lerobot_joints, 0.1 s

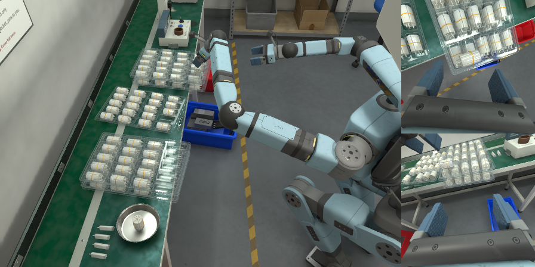R joints 86 25 -81 95 -143 37 -128, 724 29 155, 73 63 -27, 65 -76 0, 82. L joints 104 31 -90 67 76 -75 53, 830 272 198, 56 4 -83, 22 -97 11, 82. Torso joints 8. Camera -209 1147 1119, 53 -44 -73, -65 -76 -1
{"right_j1.pos": 85.9, "right_j2.pos": 24.8, "right_j3.pos": -80.7, "right_j4.pos": 94.6, "right_j5.pos": -143.4, "right_j6.pos": 36.8, "right_j7.pos": -127.6, "right_grip.pos": 87, "left_j1.pos": 103.7, "left_j2.pos": 31.2, "left_j3.pos": -89.8, "left_j4.pos": 67.4, "left_j5.pos": 76.0, "left_j6.pos": -75.2, "left_j7.pos": 52.5, "left_grip.pos": 87, "t1.pos": 7.7}

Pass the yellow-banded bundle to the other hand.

{"right_j1.pos": 85.8, "right_j2.pos": 24.3, "right_j3.pos": -80.8, "right_j4.pos": 94.0, "right_j5.pos": -143.4, "right_j6.pos": 36.7, "right_j7.pos": -127.7, "right_grip.pos": 87, "left_j1.pos": 103.3, "left_j2.pos": 33.9, "left_j3.pos": -87.8, "left_j4.pos": 68.9, "left_j5.pos": 81.3, "left_j6.pos": -72.8, "left_j7.pos": 43.5, "left_grip.pos": 87, "t1.pos": 8.3}
